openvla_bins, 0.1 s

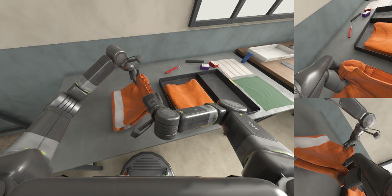R 18 44 505, 11 26 96, -45 -85 28, 10, tips 18 33 124, 21 59 127, 0 57 127, -12 51 120, -28 85 110. L -60 -109 630, 15 76 63, -34 64 -69, 12, tips 17 -24 124, 22 -52 126, 3 -50 128, -13 -47 122, -28 -49 109. Base. Head 0 50. Camera 562, 0 -60 -80

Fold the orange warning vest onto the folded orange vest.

127 127 126 126 129 127 0 128 128 128 128 127 127 128 128 128 128 128 128 128 128 128 127 127 126 129 131 126 0 128 128 128 128 128 128 128 128 128 128 128 128 128 128 128 128 128 128 128 128
